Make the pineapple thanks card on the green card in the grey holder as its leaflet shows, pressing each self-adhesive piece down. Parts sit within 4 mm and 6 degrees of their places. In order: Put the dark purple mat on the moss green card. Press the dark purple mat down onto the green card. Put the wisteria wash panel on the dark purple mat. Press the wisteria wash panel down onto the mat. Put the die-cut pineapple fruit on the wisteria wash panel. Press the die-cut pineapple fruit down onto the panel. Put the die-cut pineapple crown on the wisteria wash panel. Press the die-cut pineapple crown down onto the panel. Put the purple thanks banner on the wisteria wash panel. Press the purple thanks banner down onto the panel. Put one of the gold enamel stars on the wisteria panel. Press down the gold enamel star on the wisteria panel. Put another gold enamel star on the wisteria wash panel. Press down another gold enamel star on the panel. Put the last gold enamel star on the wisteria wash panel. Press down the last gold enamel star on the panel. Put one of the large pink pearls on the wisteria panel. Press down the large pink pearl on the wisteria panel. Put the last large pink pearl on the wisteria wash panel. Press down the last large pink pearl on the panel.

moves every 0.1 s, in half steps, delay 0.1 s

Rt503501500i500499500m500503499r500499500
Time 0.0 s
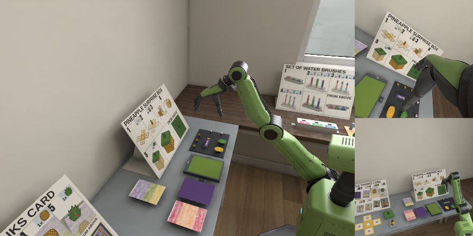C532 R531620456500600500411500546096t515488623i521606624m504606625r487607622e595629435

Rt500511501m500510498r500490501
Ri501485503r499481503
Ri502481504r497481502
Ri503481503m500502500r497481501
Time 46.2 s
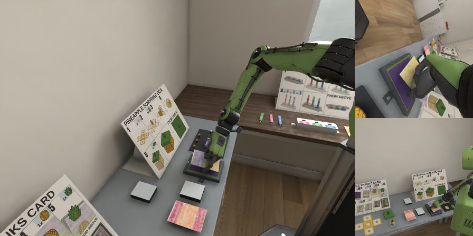C532 R530669430449585512491509401037t516516624i520532583m502605626r491530578e590568478

R503516497496522505500
R505516497497520508500
R503512499498510506500
R501508498499504504500
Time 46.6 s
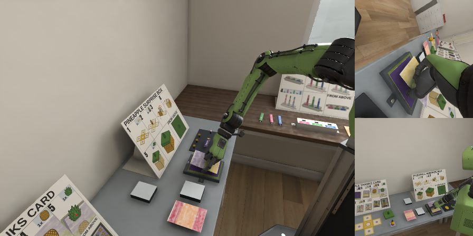C532 R530671430448584517479507402037t516516624i520532583m502605626r491530578e597575477

hold
hold
hold
Rt500492500m500502500
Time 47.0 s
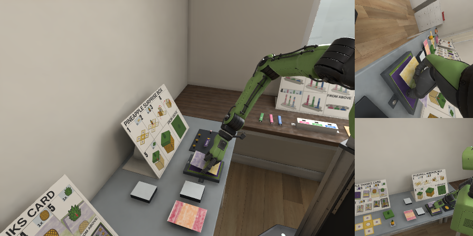C532 R530673429447583517478506403037t516516624i520532583m502605626r491530578e599578477

Rt500487500m500504500
Rt501488499m500504499
Rt500492499
Rt499499500m501500500
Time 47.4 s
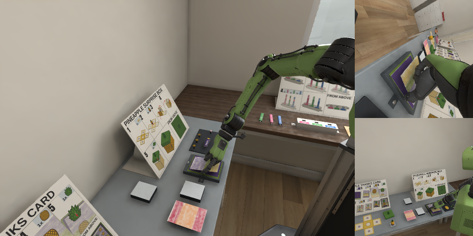C532 R530672429447583517478506403049t516505624i520532583m502608626r491530578e599578477

Rt499503501m502499500
Rt499505501
Rt500504500
hold
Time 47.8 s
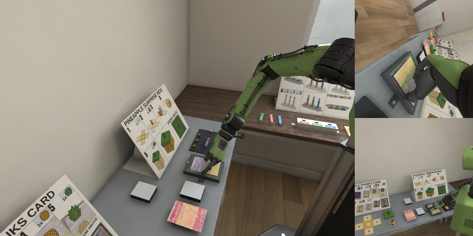C532 R530672429447583517478506403048t515507625i520532583m504608626r491530578e599578477

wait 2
Rt500495500m500505499
hold
Rt500495500
Rt500496500
hold
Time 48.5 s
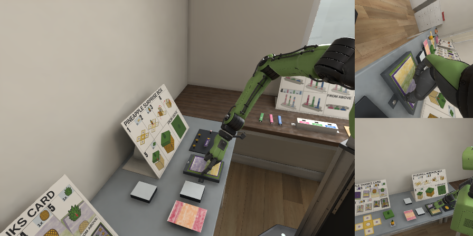C532 R530672429447583517478506403054t515503624i520532583m504613625r491530578e599578477

hold
Rt500499500
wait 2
R503494499501504496500
R501490503501504490500
R501488522499492485500
R499492540496480482500
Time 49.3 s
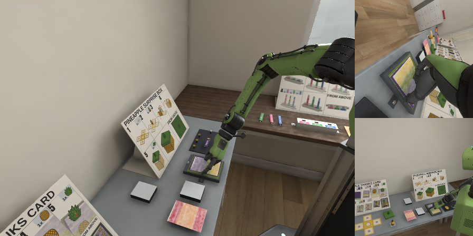C532 R531672430450585519476507403057t515500624i520532583m504613625r491530578e597575477

R500498551496474486500
R502502549498478493500
R509508528501494498500
R513512506503512499500
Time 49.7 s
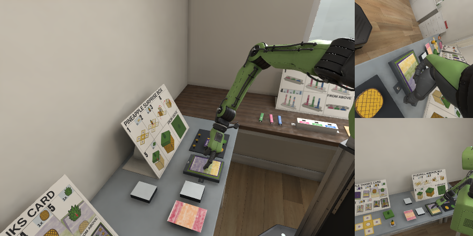C532 R531671438456589509492506401057t515500624i520532583m504613625r491530578e587565477

R509508497
R503504499502506501500m501501500
Rm504502500
Rm506502500
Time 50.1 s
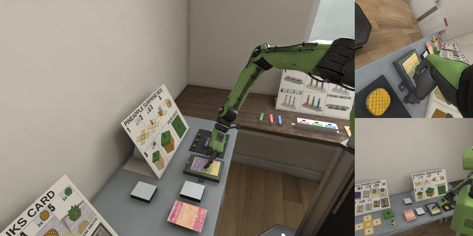C532 R533673439457589512487506401056t515500624i520532583m502612624r491530578e590567478

Rm507503500
R499494502m508504500e494488500
R501482503m509504500e494474500
R502464501m507503500e492458499
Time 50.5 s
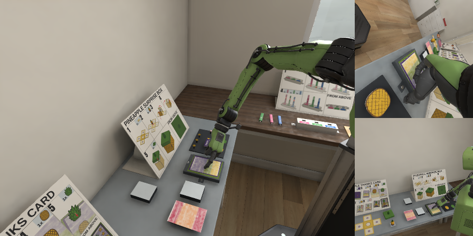C532 R533673439456589511486505401056t515500624i520532583m503612624r491530578e590567478

R502450501m498499500e490446499
R502440501m494497500e484438499
R502440501m493497500e484440499
R502442501e490446499
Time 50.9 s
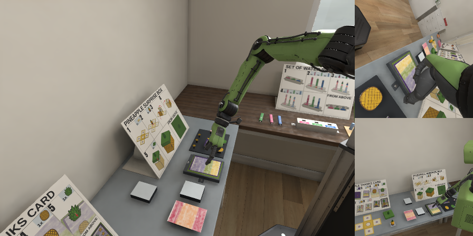C532 R532663439457590512487507401058t515500624i520532583m508615624r491530578e589557478

R504448501e498452499
R504446501e500454500
R504444501e498452499
R504444501e496450499
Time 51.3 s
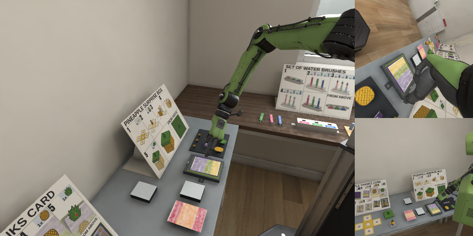C532 R532655439458590512487508401057t515500624i520532583m504614624r491530578e588547478

R504446501501502503500e498452499
R504452501e504456501
R503462503e512466502
R503480503e510484501
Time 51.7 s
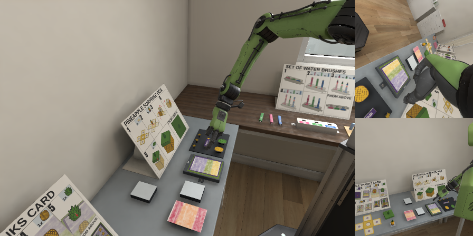C532 R532643439458590513487508401057t515500624i520532583m504614624r491530578e588537478

R502494501
hold
hold
hold
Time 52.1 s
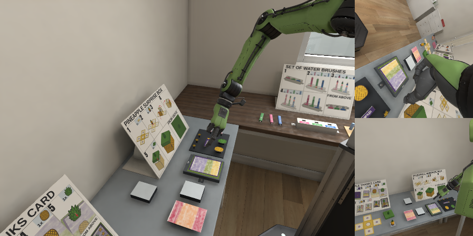C532 R533641439457589513486508401057t515500624i520532583m504614624r491530578e589535478

hold
Rt500499500i500501507m500497501
Rt500496500i501513528m500479499r500501498
Rt500492500i500543543m500443483r500502497
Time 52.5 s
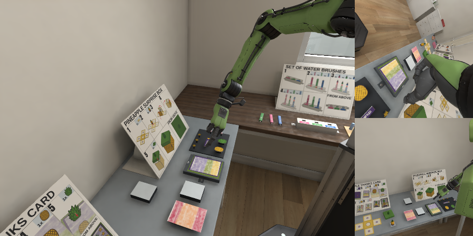C532 R533641439457589513486508401057t515500624i520532585m504613624r491530578e589535478

Rt500490499i497566532m501439462r499506492
Rt500492499i497557512m502457457r499507492
Ri495534497m502484467
Rm501496485r500503498
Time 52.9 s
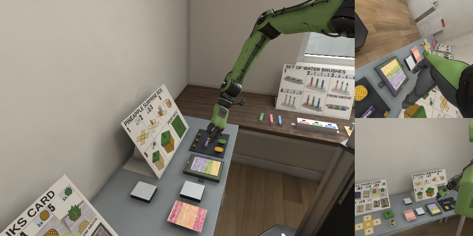C532 R533641439457589513486508401066t515490624i518593627m505548591r490536570e589535478

Rm501499494r500503498
Rm500500498r500502498
hold
R503502503499500502500t500510501i500494501m500500499
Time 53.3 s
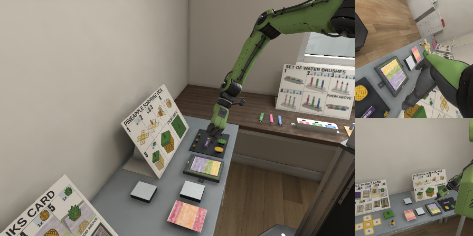C532 R533641439457589513486508401070t515488623i515603624m506544575r490540566e589535478

R511514512498502506500t500516501i500488501
R523530525497504509500t500515501i500489500
R537546535496506513500t500513500i500494499
R546560545496508518500t500514500i500492499
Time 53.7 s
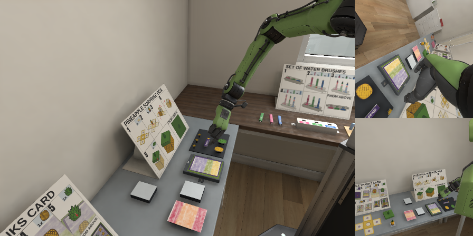C532 R536645443453587513484506401048t515504624i515591626m506544574r490540566e595539478

R551572549496510520500t500507500i500488500
R550576546497512520500t500505500i500488500
R540572537498512518500t500503500i500495500
R530558525496510518500i500497500
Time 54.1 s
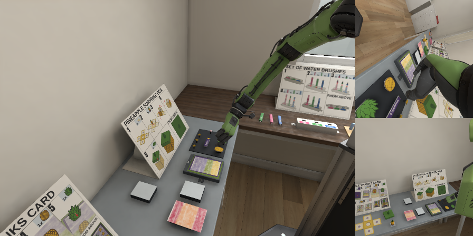C532 R544657451444581514477501403033t515513624i515580625m506544574r490540566e614556473

R516540514497506514500t500499500i500498500
R508524507499502510500t501509499i501488498m500500498r500500498
R501510503t500501500i499500500m499500500r499500500
Ri499503500m500500501r500500501
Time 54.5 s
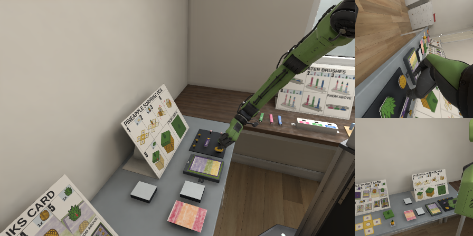C532 R548666455436575515473496404028t515516624i515574625m506544574r490540566e620567465

R500500500m500500501r500500501
Ri500502500
R501502498
R501508498500502500500
R502516501501504503500
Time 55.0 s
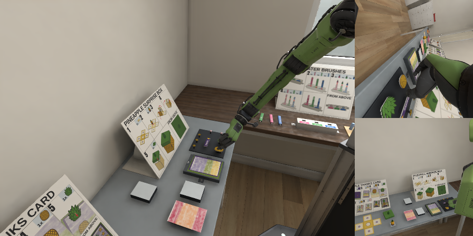C532 R548667455436575515473496404029t515517624i515577625m506544574r490540566e620568465

R502524501501506503500
R502526501503506505500
R501526498501506504500
R500522500501506503500
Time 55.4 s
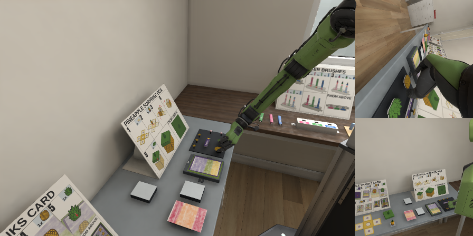C532 R549671455434573518469496405029t515516624i515577625m506544574r490540566e620572461

R500516500
R500510500502502501500
hold
hold
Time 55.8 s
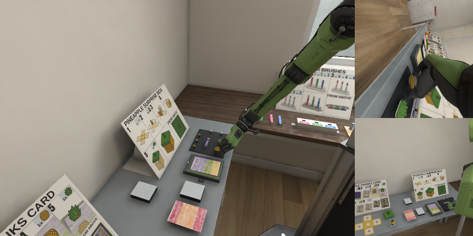C532 R549674456434572521466497406029t515516624i515577625m506544574r490540566e620576458

hold
Rt500507500i500494500
Rt500513500i500488500
Ri500488500
Rt500503499i500497499m500500499r500500499
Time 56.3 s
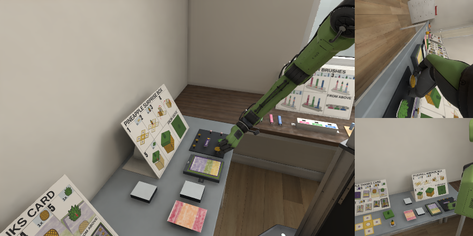C532 R549675456434572521466497406024t515520624i515574625m506544574r490540566e620576458

Rt501503499i501496499m500500497r500500497
hold
R500498500t501507499i501492499m500500497r500500497
R500492500499500497500t500507499m500500497r500500497
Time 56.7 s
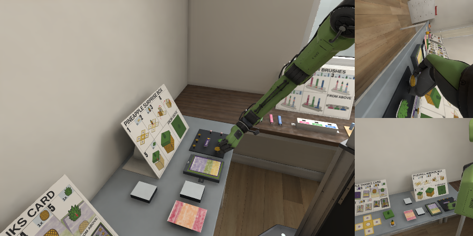C532 R549674456434572521466497406017t515525624i515570625m506544571r490540564e620576458

R501484498497498495500m500500497
R497476495499494496500m500500497r500501497
R491472484501492498500m500500497
R480470464501492498500
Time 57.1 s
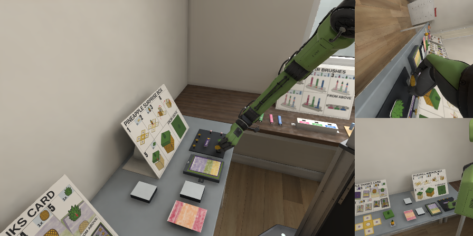C532 R548671455435574519469497405017t515525624i515570626m506544568r490541560e621573461

R470470444498494499500
R465476429499496504500
R461486422499500508500
R460496417499504510500
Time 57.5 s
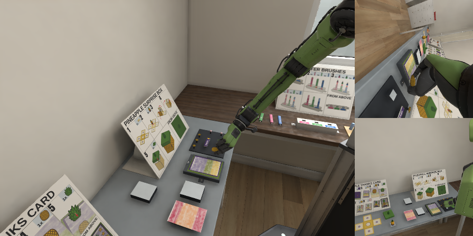C532 R542666443434573517472497404017t515525624i515570626m506544566r490541559e620570463

R462502420501506511500
R465508429501506509500
R472512444502506507500
R483514463503504505500
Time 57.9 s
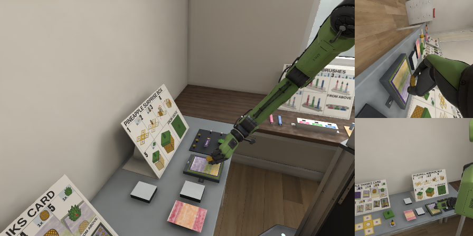C532 R534667427430568520468495405017t515525624i515570626m506544566r490541559e621578455

R491516478505502504500
R496518492
R501518498501500503500
R502516501501500503500
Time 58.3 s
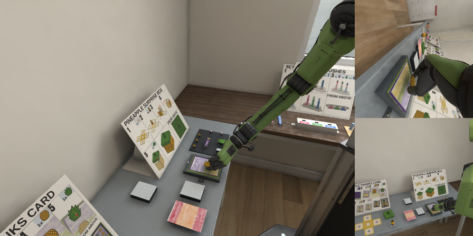C532 R532670424428566523467497406017t515525624i515570626m506544566r490541559e621583448

R501512498
hold
hold
hold
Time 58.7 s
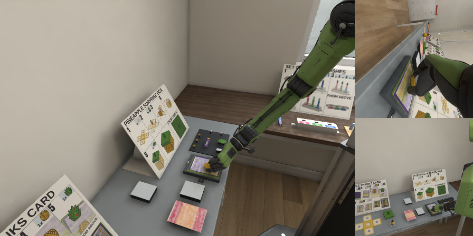C532 R532672424428565524467497406017t515525624i515570626m506544566r490541559e620585446

Rt501504499i501496499
Rt500501500i500499500
Rt500499500i500501500
Rt500498500i500502500
Rt500496500i500504500
Rt500496500i500504500
Rt500496500m500500502r500500502
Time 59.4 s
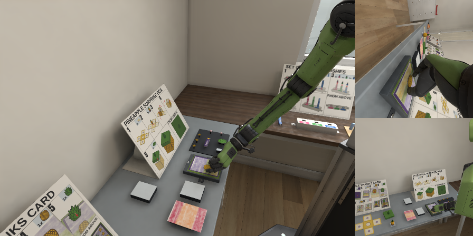C532 R532672424428565524467497406021t515522625i515572626m506544566r490541559e620585446

Rt500498500m500500505r500499504
Rm500500506r500499505
Rm500500505r500499504
R500498500m500500503r500500503
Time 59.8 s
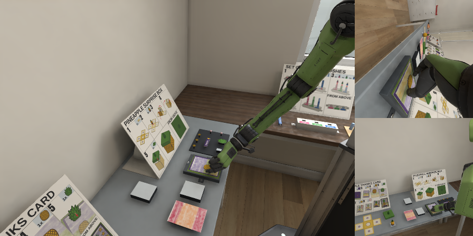C532 R532672424428565524467497406025t515519625i515575626m506543571r490540564e620585446

R500492500506500496500m500500502
R501486503511498493500
R506486515510498495500
R513492525508496496500
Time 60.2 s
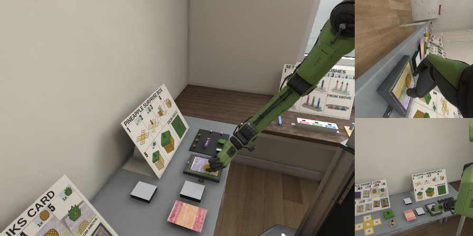C532 R532670424429566526467501406026t515519625i515575626m506543574r490540566e621584448

R515498530508496496500
R514504528506498496500
R507512517503500499500
R503516505502502501500
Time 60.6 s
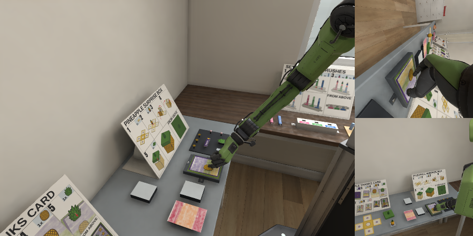C532 R535670430431566528469508405026t515519625i515575626m506543574r490540566e621580452

R501512498
hold
hold
R503492509496500499500t500499500i501503500
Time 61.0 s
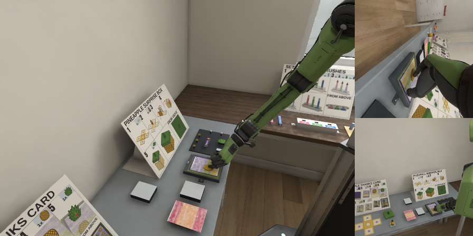C532 R535671430430566528468507405024t515519625i514573625m506543574r490540566e621582451

R508480520492498497500t500495500i501508500
R516472539491494497500
R527470558489492494500i500504500
R534476575492490493500i500500501
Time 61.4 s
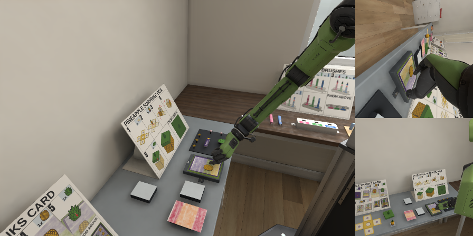C532 R538668435431569523471503404032t515515625i515580625m506543574r490540566e621577456

R538484582494492492500i500499500
R537492584495494490500
R537496584496496492500
R539500585496500494500
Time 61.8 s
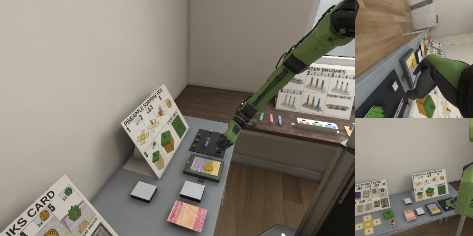C532 R546665452434574516476500403033t515514625i515579625m506543574r490540566e619567466

R538502582497502495500
R533506572497506497500
R525508557496506501500
R518510535494506504500
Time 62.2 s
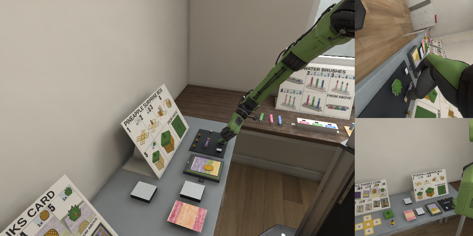C532 R553665468437576515474497403033t515514625i515580625m506543574r490540566e618565467

R509510518496504505500
R503506505
hold
R500502500500500500500
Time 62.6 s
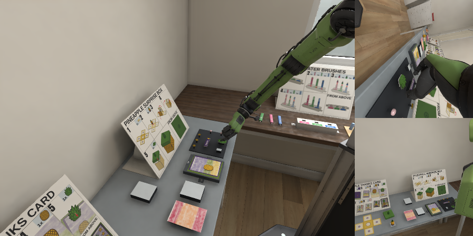C532 R555666471435575515472495404033t515514625i515580625m506543574r490540566e618568465

hold
hold
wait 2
R500506500501502503500
R502514501503502505500
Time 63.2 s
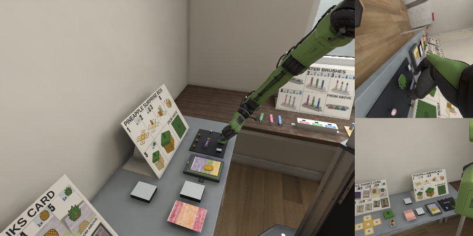C532 R555667472435574515472495404033t515514625i515580625m506543574r490540566e618568465

R504524501506504508500
R504528501506504513500
R502528501506504513500
R502524501507504511500
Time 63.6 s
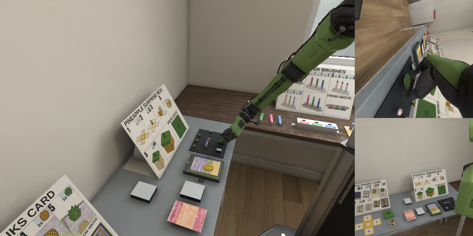C532 R555671472431570519470496405033t515514625i515580625m506543574r490540566e617574460

R502518501506504508500
R501512498
R500506500501502503500
R500502500
